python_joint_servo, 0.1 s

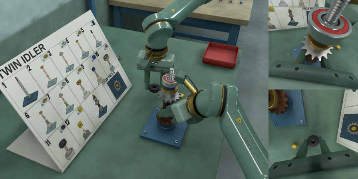R joints 97 31 -106 82 -115 87 -56, 553 -180 53, -1 0 -100, 99 -13 -1, 37. L joints 38 14 -49 110 45 -80 -144, 505 -43 73, 53 -54 -65, -72 -70 0, 42. Torso joints 288. Base. Camera 529 591 610, 10 -80 -60, -99 -12 0
right.servo_j([1.693, 0.539, -1.849, 1.436, -2.004, 1.512, -0.986])
right.gripper.move(0.037)
left.servo_j([0.660, 0.237, -0.861, 1.923, 0.785, -1.399, -2.516])
left.gripper.move(0.042)
torso.move(0.288)
base.move(0.000, 0.000, 0.000)

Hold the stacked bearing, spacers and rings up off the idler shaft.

right.servo_j([1.638, 0.533, -1.848, 1.405, -2.025, 1.467, -0.915])
right.gripper.move(0.024)
left.servo_j([0.659, 0.237, -0.861, 1.922, 0.786, -1.391, -2.519])
left.gripper.move(0.032)
